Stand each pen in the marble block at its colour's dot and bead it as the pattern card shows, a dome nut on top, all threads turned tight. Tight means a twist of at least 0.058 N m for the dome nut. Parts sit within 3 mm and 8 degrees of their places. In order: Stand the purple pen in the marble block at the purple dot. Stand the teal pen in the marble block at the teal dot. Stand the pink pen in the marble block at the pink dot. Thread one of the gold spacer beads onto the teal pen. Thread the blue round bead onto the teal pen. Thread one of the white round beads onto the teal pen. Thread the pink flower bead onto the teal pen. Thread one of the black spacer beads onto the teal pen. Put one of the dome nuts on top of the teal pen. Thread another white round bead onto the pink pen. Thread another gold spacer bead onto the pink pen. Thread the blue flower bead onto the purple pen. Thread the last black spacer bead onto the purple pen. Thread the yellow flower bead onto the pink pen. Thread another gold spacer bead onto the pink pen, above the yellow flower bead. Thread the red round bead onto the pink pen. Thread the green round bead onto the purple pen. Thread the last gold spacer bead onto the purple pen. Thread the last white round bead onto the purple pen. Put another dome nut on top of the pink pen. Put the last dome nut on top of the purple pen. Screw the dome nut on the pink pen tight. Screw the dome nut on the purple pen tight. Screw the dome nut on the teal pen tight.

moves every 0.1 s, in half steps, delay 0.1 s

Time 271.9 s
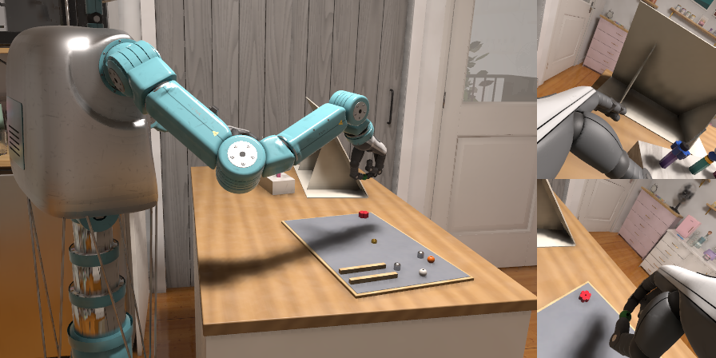C516 R561575544491599514585500552003t518533606i518559608m506544566e491555488 L487591690548537420418488445096t515512623i521394624m504394625e398559662

R494392511
R495392512501496501500
R495392512
R489398523500496500500
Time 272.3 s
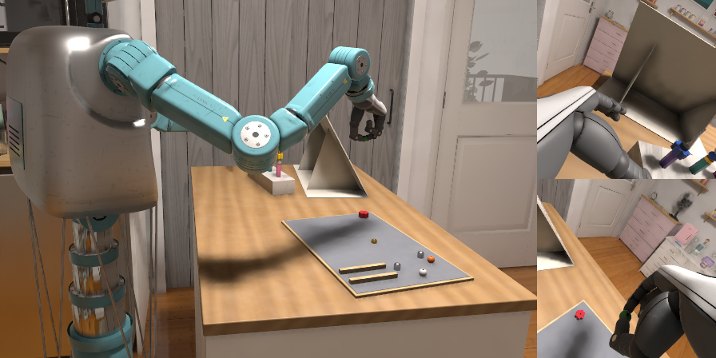C516 R560551547490598514584500554003t518533606i518559608m506544566e499544492 L487591690548537420418488445096t515512623i521394624m504394625e398559662

R481408538500496500500
R471438563500494500500
R461470585500494500500
R456490598500494500500t499501499m500500499
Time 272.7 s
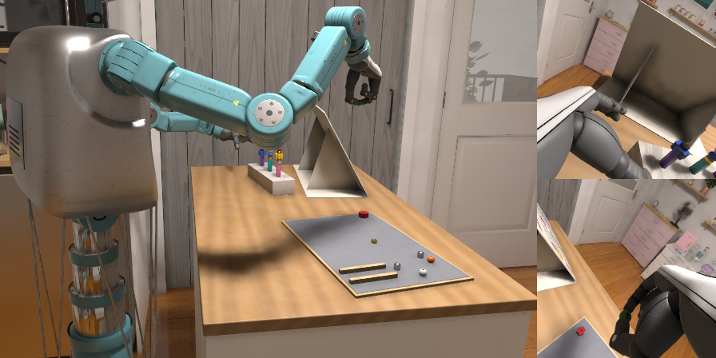C516 R555535557490599514582500557003t518533606i518559608m506544566e504538502 L487591690548537420418488445096t515512623i521394624m504394625e398559662

R454498599500494500500
R451500599501494501500
R451500599501494501500
R453500598501494499500
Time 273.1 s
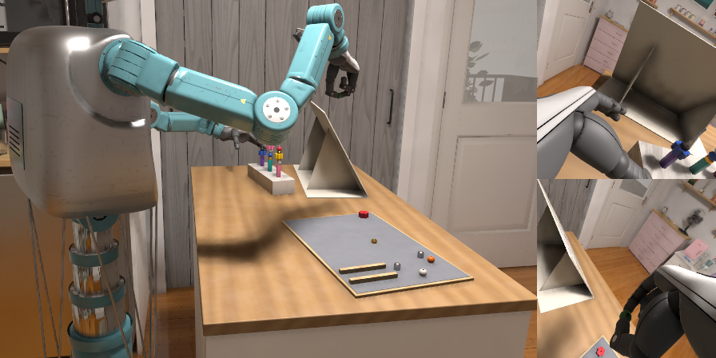C516 R544534578489599513580501561003t518533606i518559608m506544565e505539516 L487591690548537420418488445096t515512623i521394624m504394625e398559662

R453500598501494499500
R451500599500492500500
R451500599500492500500
R453500598500494500500
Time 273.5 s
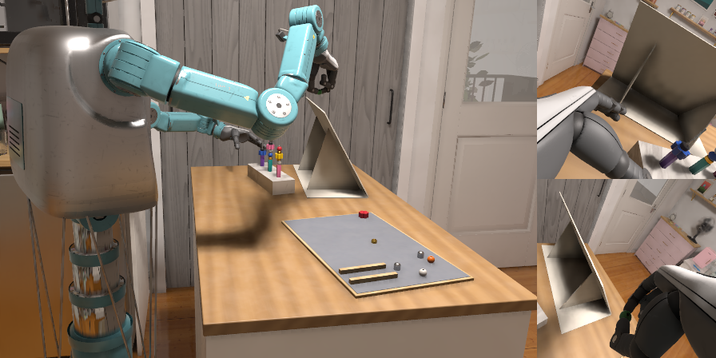C516 R534535599489599513576501565003t518533606i518559608m506544565e504538531 L487591690548537420418488445096t515512623i521394624m504394625e398559662

R453500598501494501500
R453502598503494500500
R453500601501494499500
R451500599501494499500e485464559
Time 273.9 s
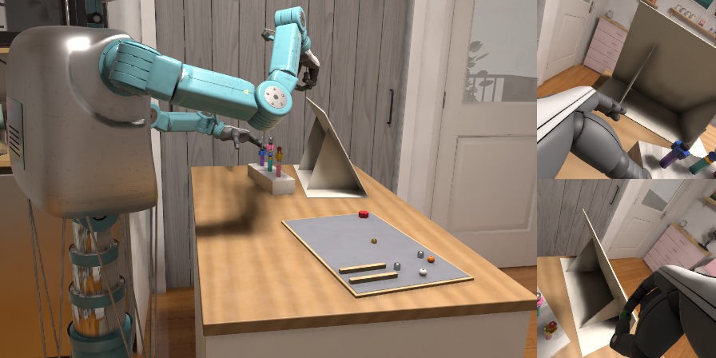C516 R523535620488598513573501568003t518533606i518559608m506544565e499535546 L487591690548537420418488445096t515512623i521394624m504394625e398559662

R451500599501494499500e490450546
R454500596500494500500e480454555
R454500596501494501500
R453508598503494500500
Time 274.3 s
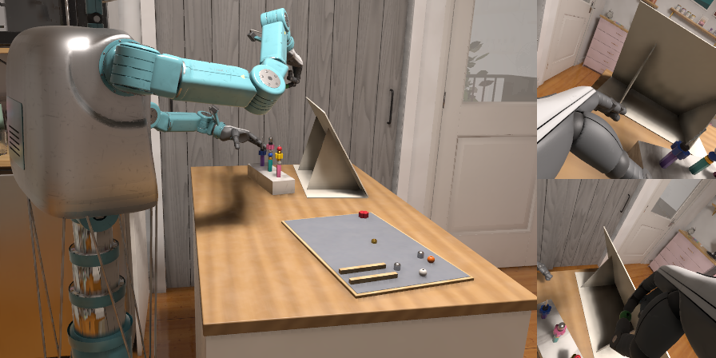C516 R513535641487599511570501571003t518533606i518559608m506544565e494525559 L488591690548537420418488445096t515512623i521394624m504394625e398559662

R455520594501494499500e455474561
R466550573501494499500e472484535
R476580551e491502511
R487600530503496500500e503520495
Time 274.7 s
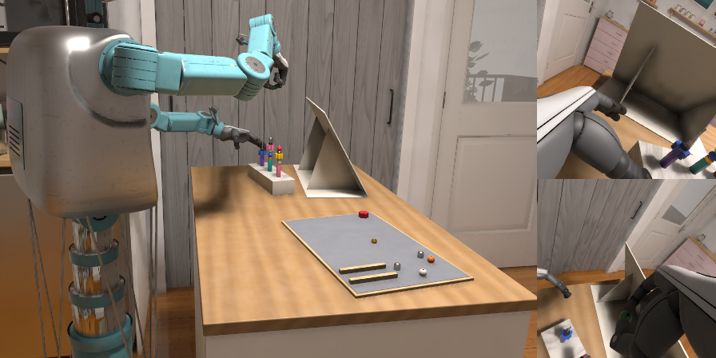C516 R504542659487599511567501574003t518533606i518559608m506544565e487522567 L487591690548537420418488445096t515512623i521394624m504394625e398559662

R492608521e506522492
R492610518501496501500e502518496
R492606518e494516505
R492590515e491512508
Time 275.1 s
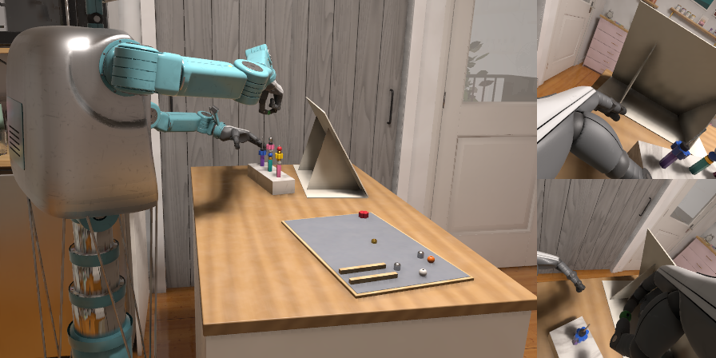C516 R502564664487599511565500576003t517533606i518559608m506544565e487526567 L487591690548537420418488445096t515512623i521394624m504394625e398559662

R495570510500498500500e491508508
R500538506e494504505
R500514503e497500500
hold
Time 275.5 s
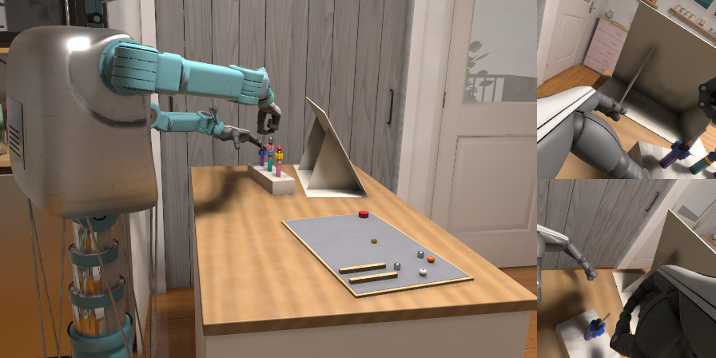C516 R501577666487599511565501576003t517533606i518559608m506544565e486527569 L487591690548537420418488445096t515512623i521394624m504394625e398559662

R500498500
R500500500
R494500505
R487502512
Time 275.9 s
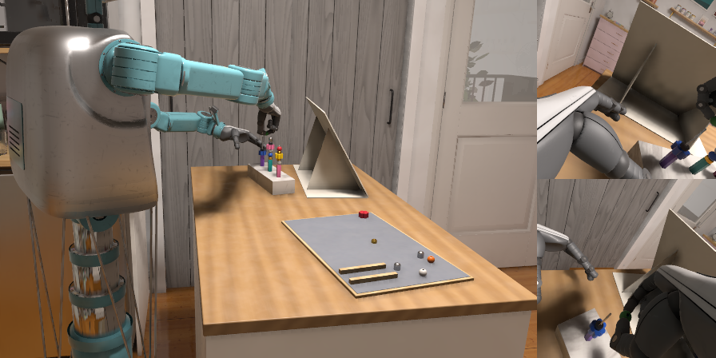C516 R501577666487599511565500576003t517533606i518559608m506544565e485526569 L487591690548537420418488445096t515512623i521394624m504394625e398559662

R485502513
R487502512
R493504507501500501500
R497506503
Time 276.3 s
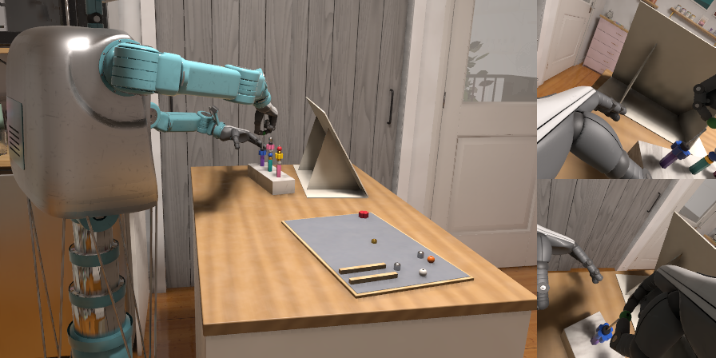C516 R497577668487599511564500576003t517533606i518559608m506544565e483527571 L487591690548537420418488445096t515512623i521394624m504394625e398559662

R500506500
R500506500
R500506500
R500506500
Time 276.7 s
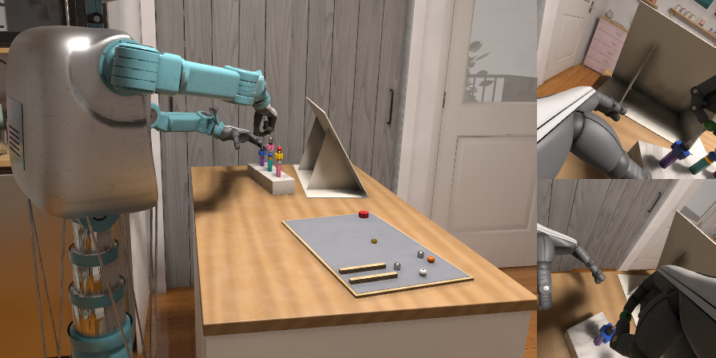C516 R497579668486598511565501576003t517533606i518559608m506544565e482527571 L487591690548537420418488445096t515512623i521394624m504394625e398559662

hold
hold
hold
R500518500
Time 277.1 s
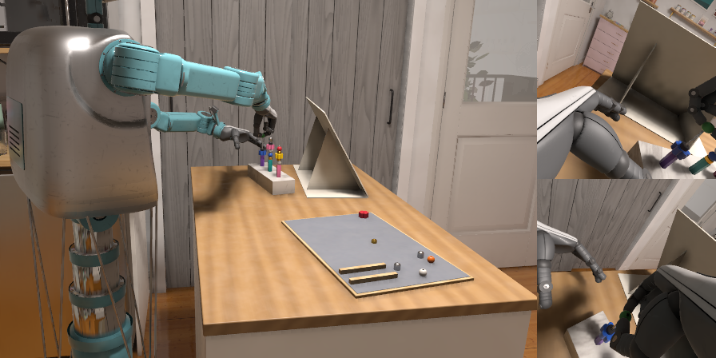C516 R497579668486598511564501576003t517533606i518559608m506544565e482528571 L487591690548537420418488445096t515512623i521394624m504394625e398559662

R500538500t499501499i501495497
R500546500
R500538500
R501522499
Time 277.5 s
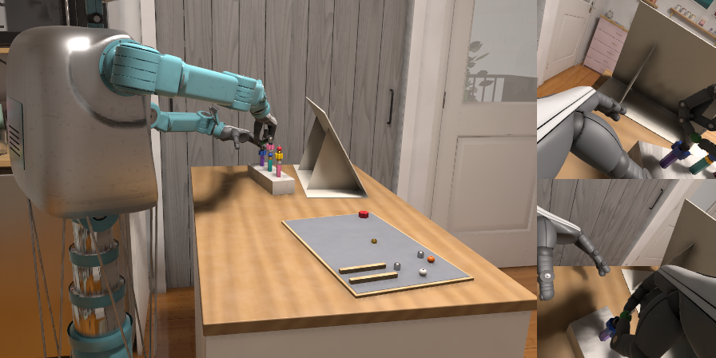C516 R497587668486598511565501576003t517533606i518558608m506544565e480532572 L487591690548537420418488445096t515512623i521394624m504394625e398559662

R500508500
hold
R500500500
Ri501497498
Rt500501500i500499500
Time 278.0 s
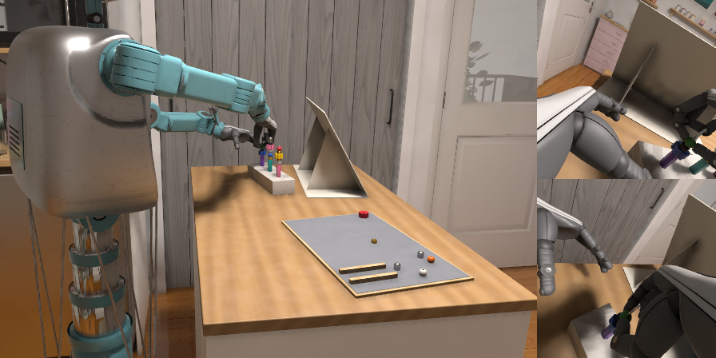C516 R497588668486598511564500576003t517533606i518558608m506544565e480532572 L487591690548537420418488445096t515512623i521394624m504394625e398559662

Rt500499500i500501500
Rt500498500i500501500
Rt500497500i500502500
Rt500497500i500502500
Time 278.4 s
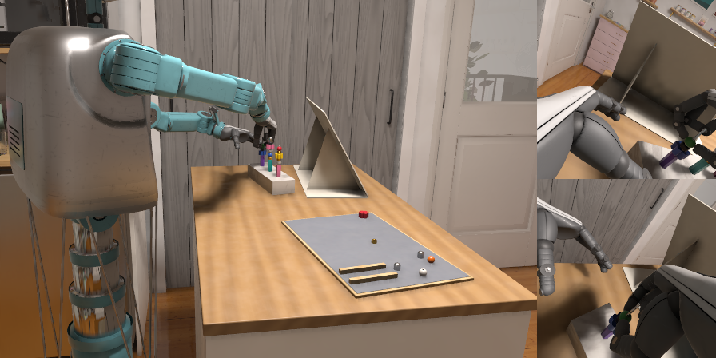C516 R497588668486598511564500576006t517531607i518560608m506544565e480532572 L487591690548537420418488445096t515512623i521394624m504394625e398559662

Rt500495501i499506500m500500502
Rt500497500m500499505
Rm500500506
Rm500500506
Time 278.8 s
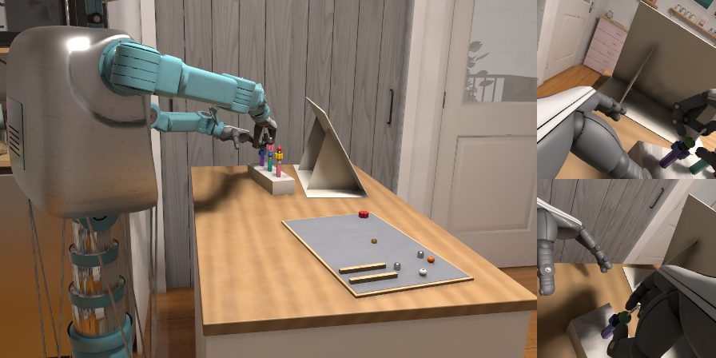C516 R497588668486598511565500576013t517527607i517566608m506543569e480532572 L487591690548537420418488445096t515512623i521394624m504394625e398559662

R500496500i500501500m500500505
R500474500
R500448500
R500432500
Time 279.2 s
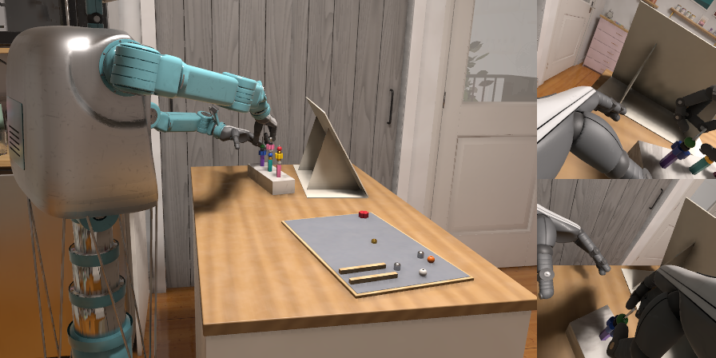C516 R498583668486598511565500576013t517527607i517567608m506543574e482530571 L487591690548537420418488445096t515512623i521394624m504394625e398559662

R500428500
R500426497e514454495
R502420496500504500500e515440492
R507412486500516500500e516438491
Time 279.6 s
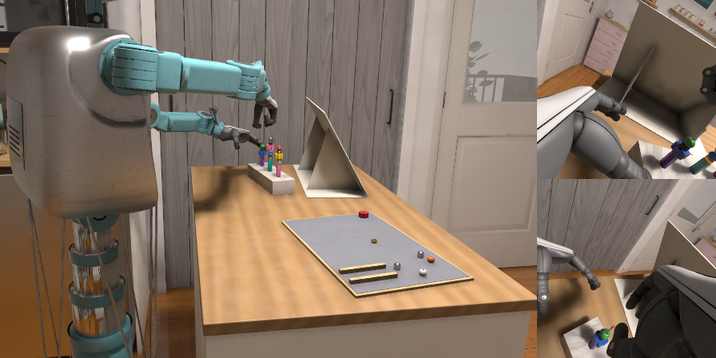C516 R498567668486598512565500576013t517527607i517567608m506543574e485520570 L487591690548537420418488445096t515512623i521394624m504394625e398559662

R509404476500530500500e515440487
R512398471500536500500
R512398468500536500500
R518410457499534501500
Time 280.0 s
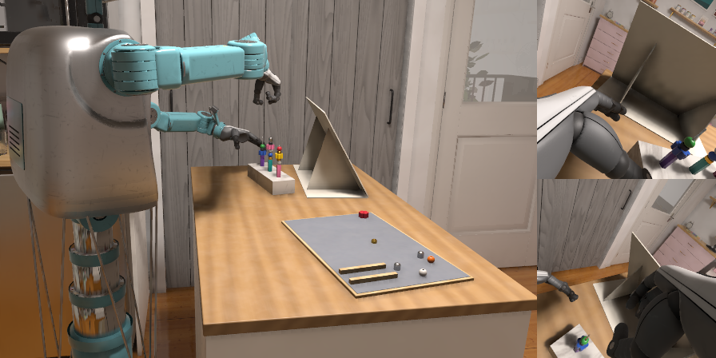C516 R500546662490598515582500558013t517527607i517567608m506543574e487508568 L487591690548537420418488445096t515512623i521394624m504394625e398559662

R523426442499534501500
R533454423497530500500
R538478407499526499500e547480432
R543494401500524500500e550490418
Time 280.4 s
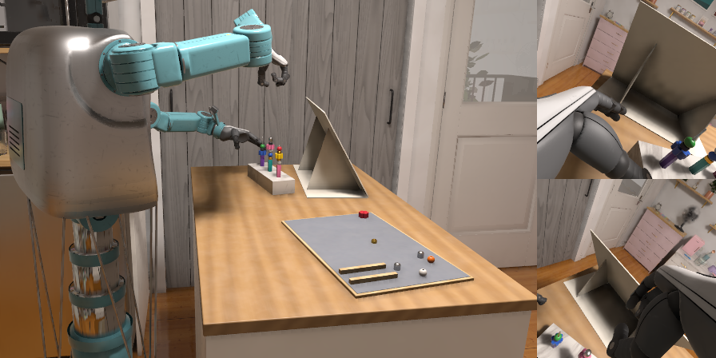C516 R507535647494598517592499538013t517527607i517567608m506543574e495501557 L487591690548537420418488445096t515512623i521394624m504394625e398559662

R543500398499522501500e545496418
R543504398497522503500e537500422
R542504399499522501500
R543504398499522501500
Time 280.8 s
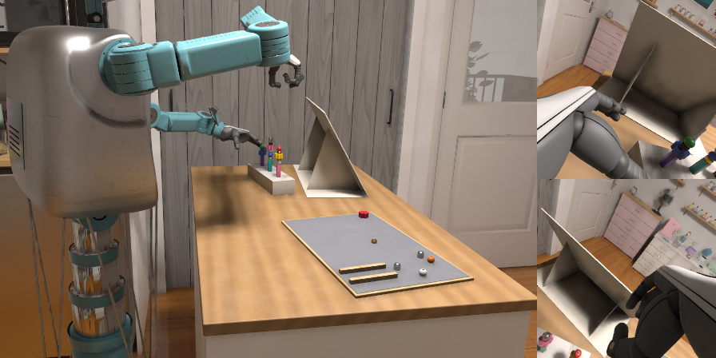C516 R516534626496598518598500522013t517527607i517567608m506543574e503501540 L487591690548537420418488445096t515512623i521394624m504394625e398559662

R543502398499522501500
R544502399497522500500
R543502401497524500500e512502420
R542502399499524501500e505500421
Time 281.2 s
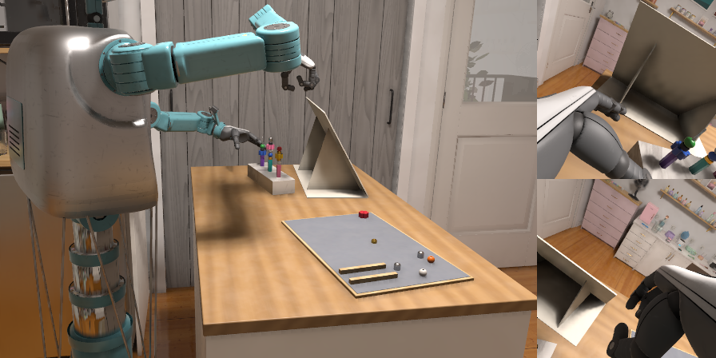C516 R526535604499598518600500505013t517527607i517567608m506543574e507502522 L487591690548537420418488445096t515512623i521394624m504394625e398559662

R542500399499522501500e502502421
R542500399499522501500e498506422
R543502401499522501500e493508426
R543502401500524500500e489508427
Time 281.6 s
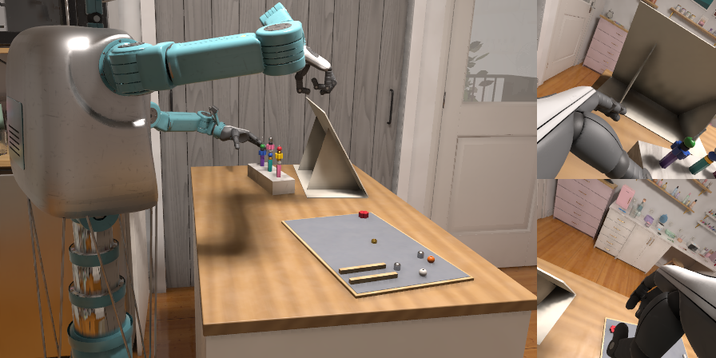C516 R535535583502598518599500489013t517527607i517567608m506543574e507504505 L487591690548537420418488445096t515512623i521394624m504394625e398559662

R542500399499524499500
R542498399497522500500
R543498401499522501500
R543502401500524500500
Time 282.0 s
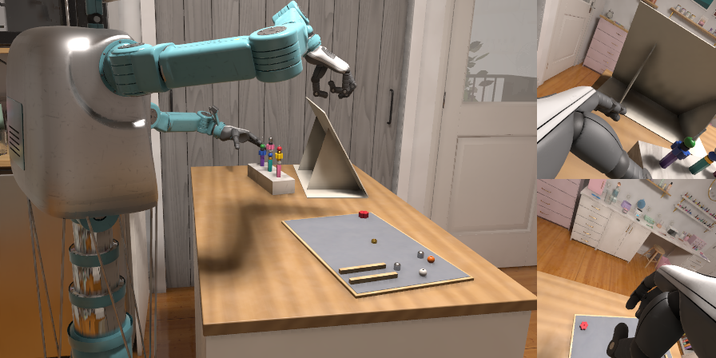C516 R545534561505598517596500472013t517527607i517567608m506543574e504506490 L487591690548537420418488445096t515512623i521394624m504394625e398559662

R543502401500524500500
R542500399500522500500e475504447
R543502401500522500500e475504450
R540520406499522499500e476510457
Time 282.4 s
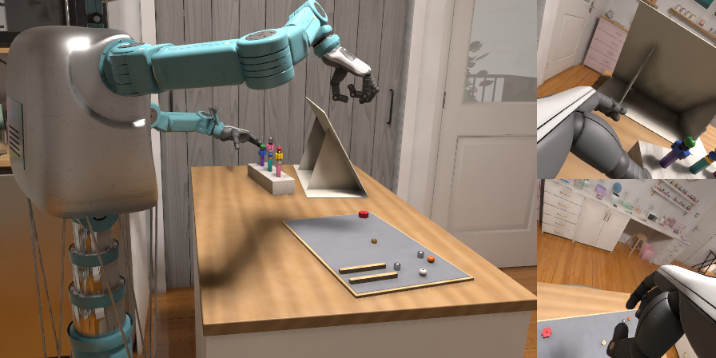C516 R554535540507598516590501456013t517527607i517567608m506543574e499507479 L487591690548537420418488445096t515512623i521394624m504394625e398558662

R535546419499522499500
R523574445500516500500
R513596470500510500500
R507606483499508499500
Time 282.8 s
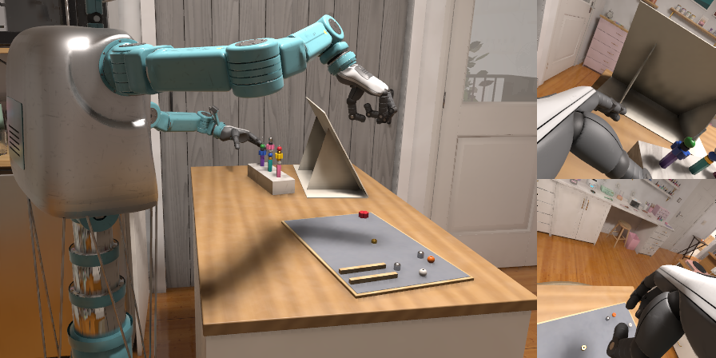C516 R560549527509598515584500446013t517527607i517567608m506543574e495512472 L487591690548537420418488445096t515512623i521394624m504394625e398559662

R507608486500508500500
R507608486500506500500
R505608485500506500500
R504608486500506500500
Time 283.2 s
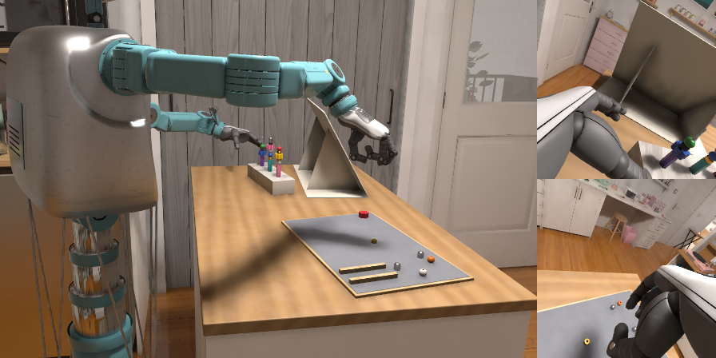C516 R561572524510599514581500441013t517527607i517567608m506543574e495517472 L487591690548537420418488445096t515512623i521394624m504394625e398559662

R505608488500508500500
R505608488500508500500
R505606488501506499500
R505592488500506497500e510522520
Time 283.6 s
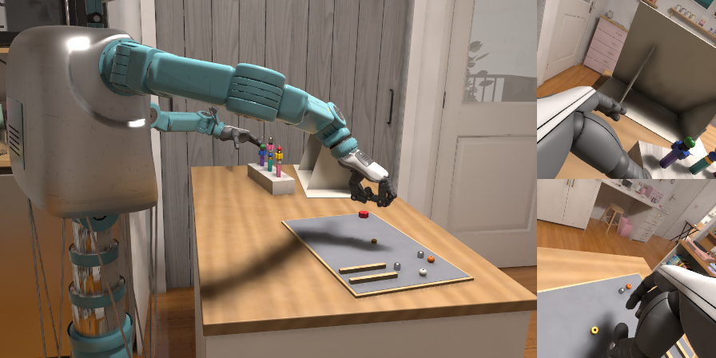C516 R562596521510598514578501437013t517527607i517567608m506543574e496524475 L487591690548537420418488445096t515512623i521394624m504394625e398559662

R502572490
R502540496500502500500
hold
hold
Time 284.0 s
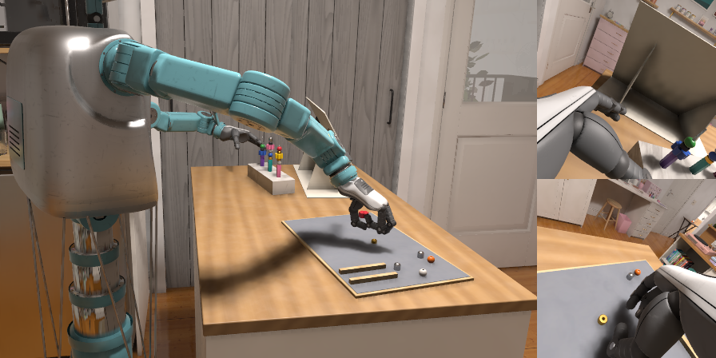C516 R563606520511599513577500436013t517527607i517567608m506543574e498526478 L487591690548537420418488445096t515512623i521394624m504394625e398559662

hold
hold
R512512513
R518524524
R516528524
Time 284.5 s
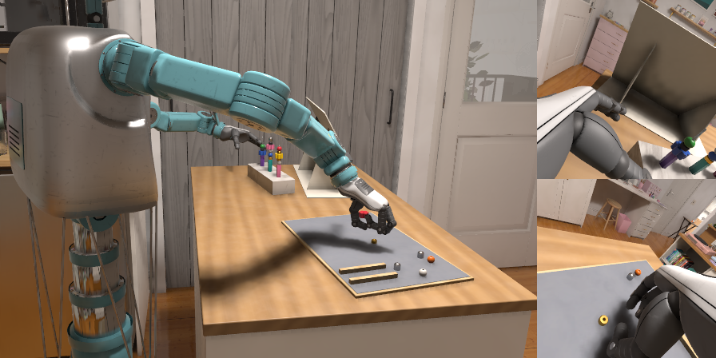C516 R564607522511598513577500436013t517527607i517567608m506543574e499528481 L487591690548537420418488445096t515512623i521394624m504394625e398559662

R508526512
R503524503
R500520500
R500512500
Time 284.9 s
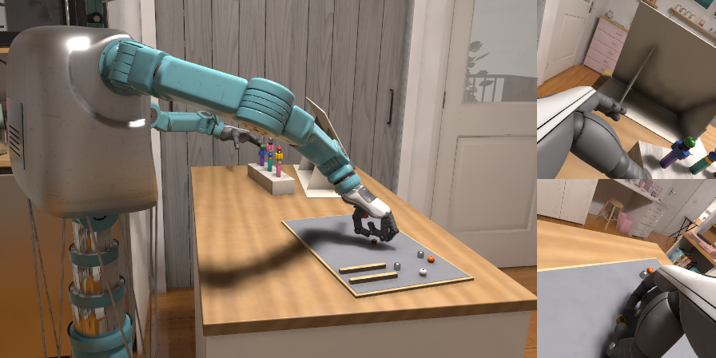C516 R566613524511599513577500436013t517527607i517567608m506543574e500531484 L487591690548537420418488445096t515512623i521394624m504394625e398559662

hold
hold
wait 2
Rt501505500i501495500
hold
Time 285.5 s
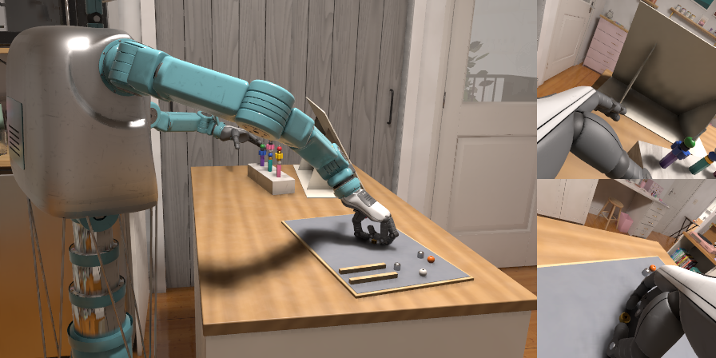C516 R566614524511598513577500436012t517528607i518566608m506543574e500531485 L487591690548537420418488445096t515512623i521394624m504394625e398559662

Ri501495500
Ri500495500
Rt500501500i500495500
Rt500502500i500495500
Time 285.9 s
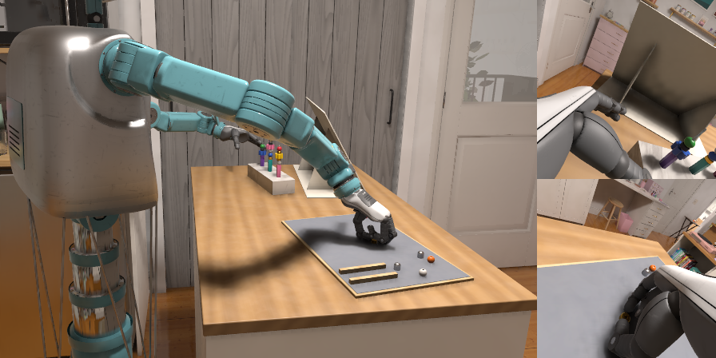C516 R566614524511598513577500436004t518532607i518559608m506543574e500531485 L487591690548537420418488445096t515512623i521394624m504394625e398559662

Rt500503500i501495500
Rt500504500i500497500
Rt500501498i500498498
Rt500502498i500496497m500500497
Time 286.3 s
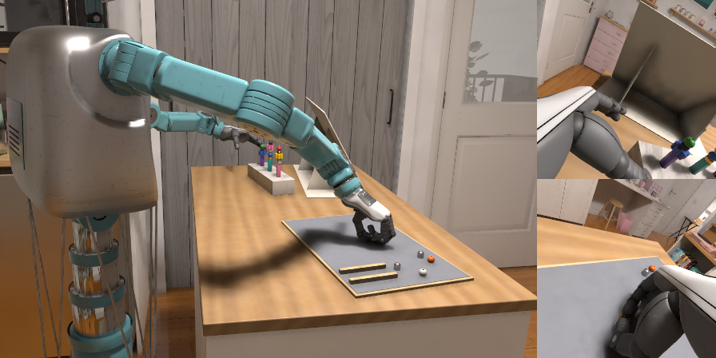C516 R566613524511598513577500436002t518533607i518557609m506543574e500531484 L487591690548537420418488445096t515512623i521394624m504394625e398559662

Ri501496497
R500502500t500504498i501495498m500500497
Rt500503499i501496498m500500497
Rt500502499m500500497
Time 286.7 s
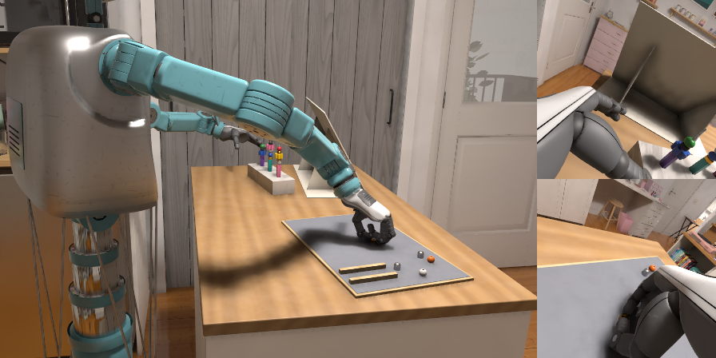C516 R566614524511598513577500436002t518533606i519557608m507543570e500531484 L487591690548537420418488445096t515512623i521394624m504394625e398559662

Rm500500497
R500496500
R500488500t500503499i500495498m500501498
R501470501m500501498
